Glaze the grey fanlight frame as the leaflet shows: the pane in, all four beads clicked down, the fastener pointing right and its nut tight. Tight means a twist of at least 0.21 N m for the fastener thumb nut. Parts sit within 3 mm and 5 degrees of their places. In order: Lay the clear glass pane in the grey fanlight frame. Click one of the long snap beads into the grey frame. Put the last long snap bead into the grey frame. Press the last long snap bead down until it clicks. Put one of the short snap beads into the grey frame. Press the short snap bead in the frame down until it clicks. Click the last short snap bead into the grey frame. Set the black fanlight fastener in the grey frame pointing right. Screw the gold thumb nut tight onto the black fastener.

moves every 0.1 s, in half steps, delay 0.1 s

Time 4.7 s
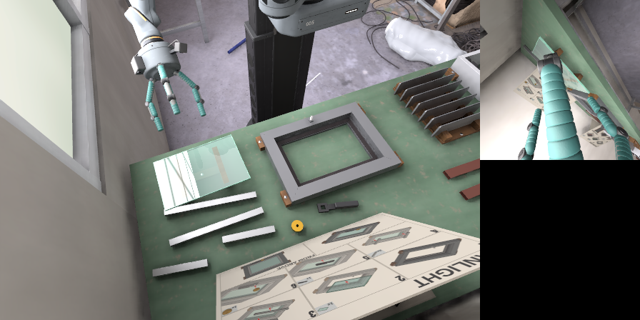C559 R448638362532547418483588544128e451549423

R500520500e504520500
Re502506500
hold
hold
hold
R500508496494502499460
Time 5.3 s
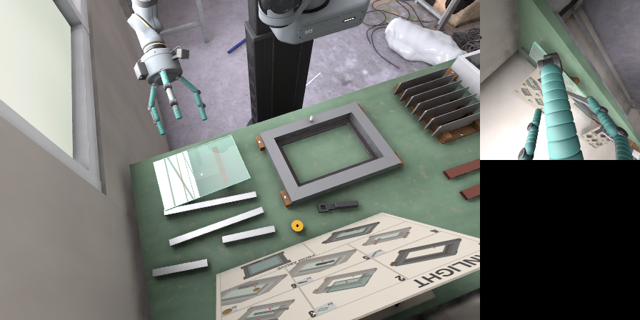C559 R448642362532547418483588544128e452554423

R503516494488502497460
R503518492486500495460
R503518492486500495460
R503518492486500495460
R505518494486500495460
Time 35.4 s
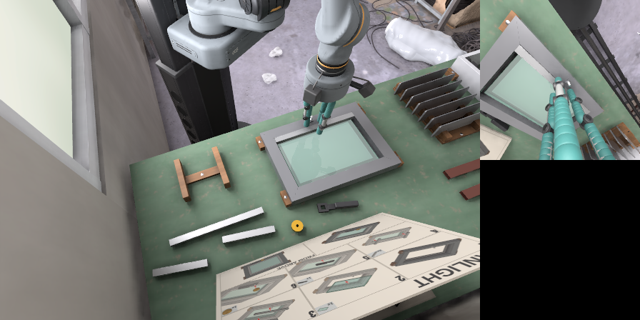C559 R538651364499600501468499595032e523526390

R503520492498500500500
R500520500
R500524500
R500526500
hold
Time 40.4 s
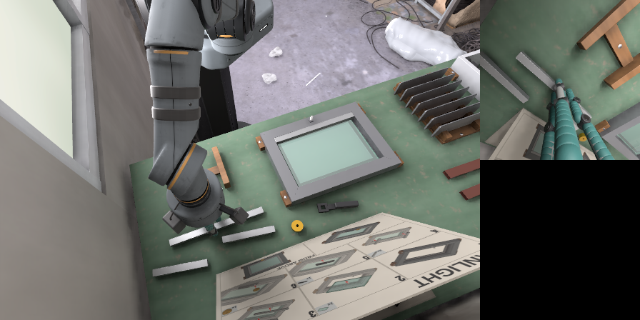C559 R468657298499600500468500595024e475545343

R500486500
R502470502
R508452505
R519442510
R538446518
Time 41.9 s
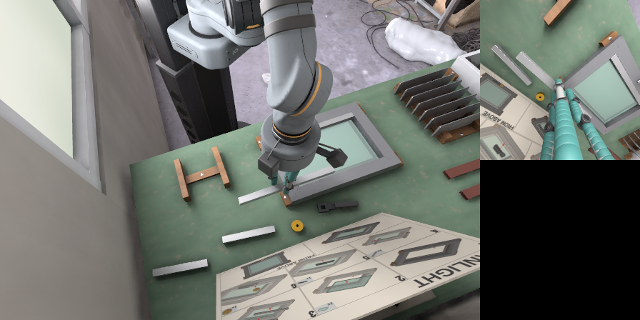C559 R513641318498600499468500595024e504532364

R596500544500500502500
R594500542
R590502540
R575510534
R560516526
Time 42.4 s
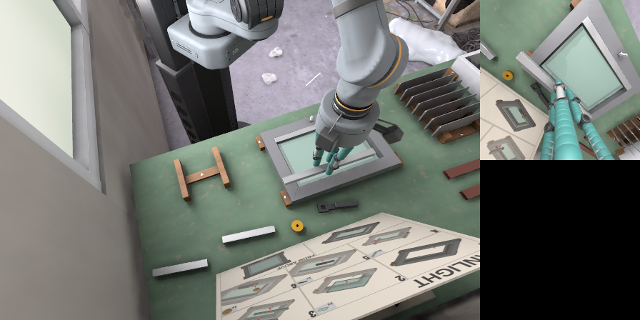C559 R539642329496600499468500595024e519532372

R537520514
R515522506
R504514502
hold
hold
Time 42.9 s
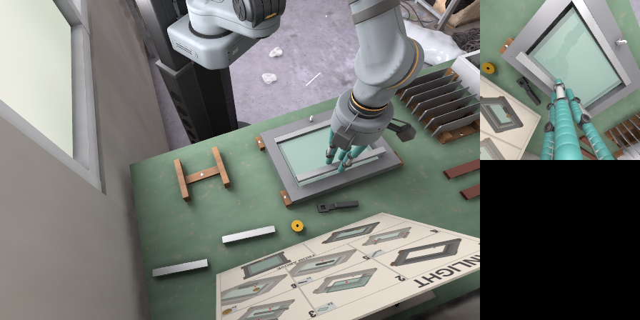C559 R546647332496600499468500595024e525535372

hold
hold
R500508500
R498514500500500502500
R498514500
R500512498
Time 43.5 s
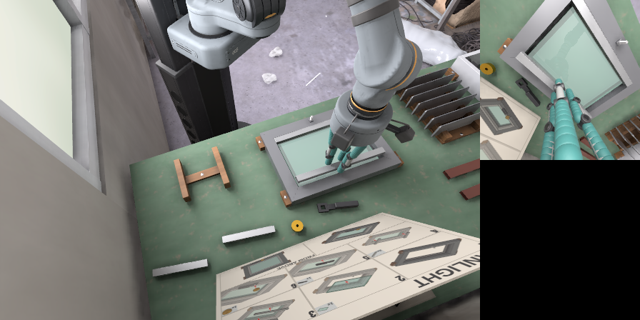C559 R545648332496600499468499595024e526536372

R504508500
hold
R504502500500500498500
R502506500502500496500
R500508500503500494500
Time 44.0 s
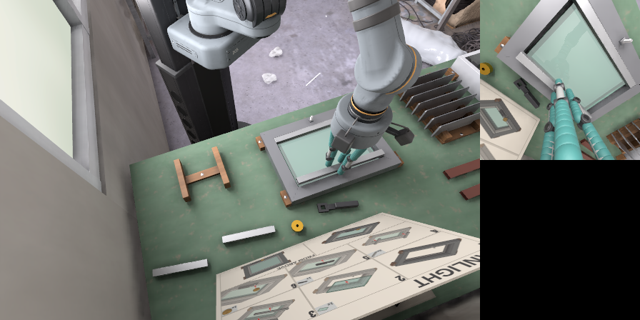C559 R546650332496600499468500595024e527537371

R500508498
R500506496
R500504496500500500500
hold
R500500498500500500510
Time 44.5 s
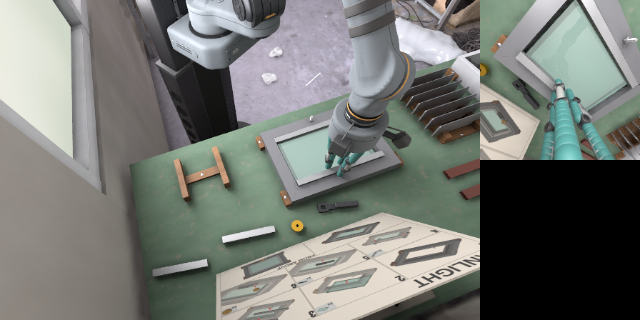C559 R546652331499600500468499595024e526538369

R500500500500500500508
hold
hold
hold
hold
R501496506
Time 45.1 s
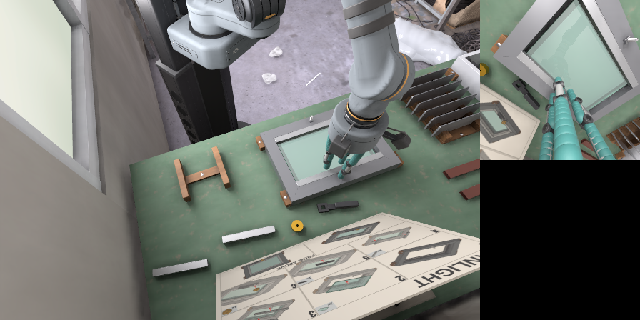C559 R546652331499600500468499595032e526538369

R501492512
R501494524
R503500532
R504510523
R501518508
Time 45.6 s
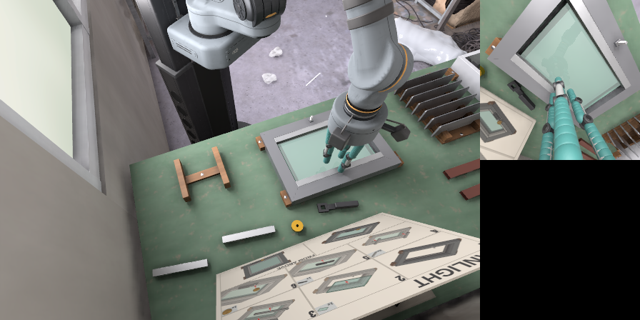C559 R546651335499600500468499595032e526536373

R500522500
R500526500
R498528502
R498526504
hold
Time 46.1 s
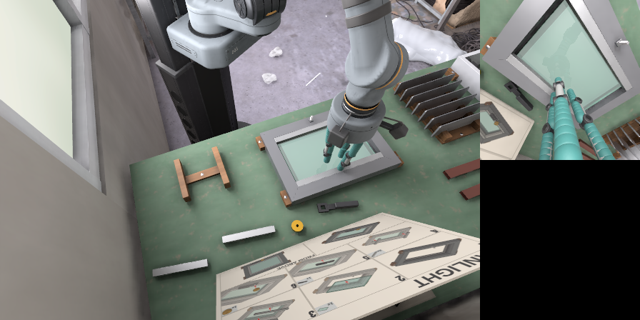C559 R547652336500600498468502595032e527536373

hold
R497512506508500503511
R496496504
R486474495
R474456481
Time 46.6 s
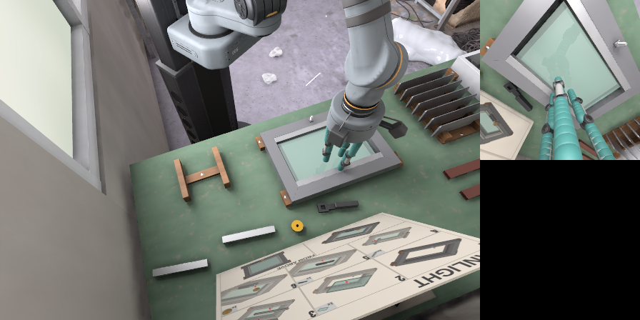C559 R547652337500600499468501595037e526536374

R455458467502504500500
R439474453
R426488442502504500500
R420496437500506500500
R418500439500506500500
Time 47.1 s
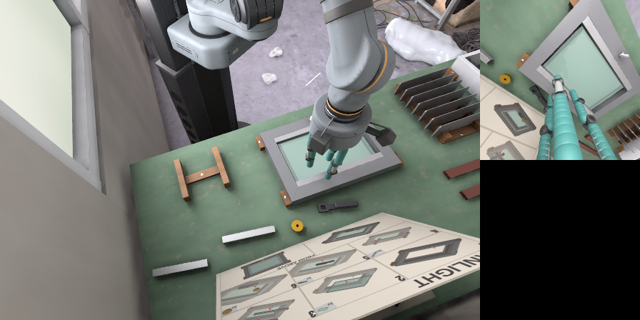C559 R533644327499600500470499596043e516533370

R418500439500506500500
R418500437500506502500
R418500435500506502500
R418500437500506500500
R420502439498506500500
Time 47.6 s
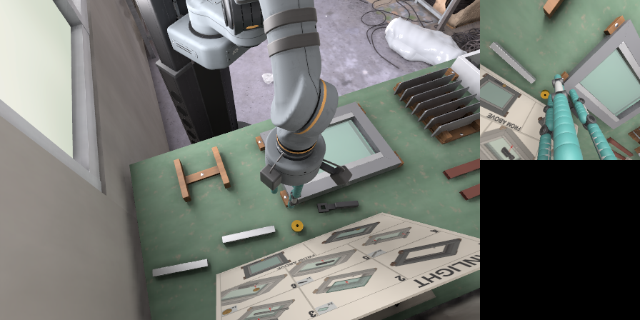C559 R511643310499600501476499597043e503536357

R426506442498504500500
R435512449498504500500
R452524463
R468536475498502502500
R483536486
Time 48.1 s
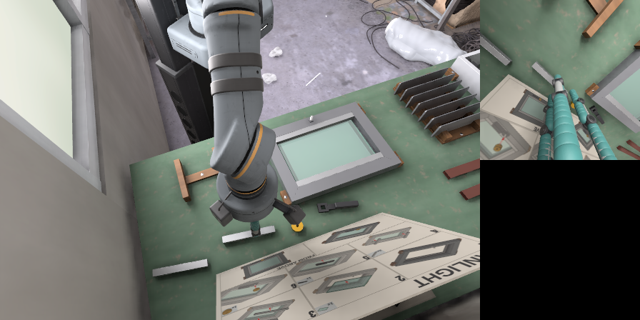C559 R492646296500600501480499598043e490543346

R494528495500502500500
R498514498
hold
R500500500
hold
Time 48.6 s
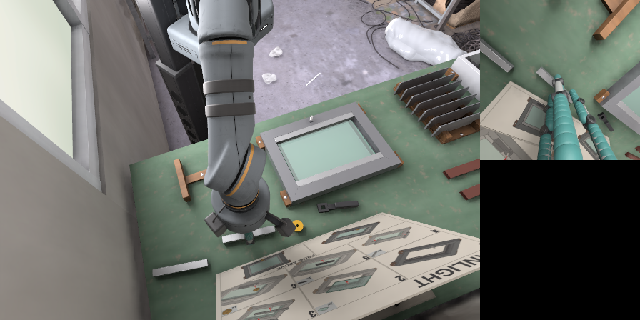C559 R489653294500600501481499598043e489547343

hold
hold
R500510500
R500520500
R500522500498500500500
